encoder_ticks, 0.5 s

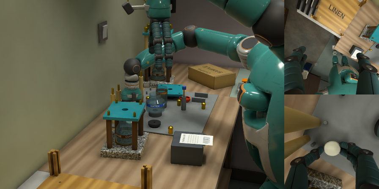R joints 73 84 -76 89 -86 67 14, 485 -442 26, 5 1 -100, -99 -15 -6, 41, tips 0 -29 145, 12 29 146, -12 29 146. L joints 137 55 -86 62 -60 115 -49, 492 187 468, 0 0 -100, 0 -100 0, 126, tips 0 75 145, 12 -74 147, -12 -74 147. Torso joints 463. Base. Camera 671 1088 703, -14 -93 -34, -99 16 -1
2880,3002,1186,3066,1067,2808,2202,41,0,-29,145,12,29,146,-12,29,146,3612,2679,1075,2758,1361,3355,1495,126,0,75,145,12,-74,147,-12,-74,147,463,0,0,2048

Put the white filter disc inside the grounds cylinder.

2881,3005,1187,3070,1066,2806,2204,21,0,-12,141,12,17,144,-12,16,144,3613,2679,1075,2758,1361,3356,1496,126,0,75,145,12,-74,147,-12,-74,147,463,0,0,2048
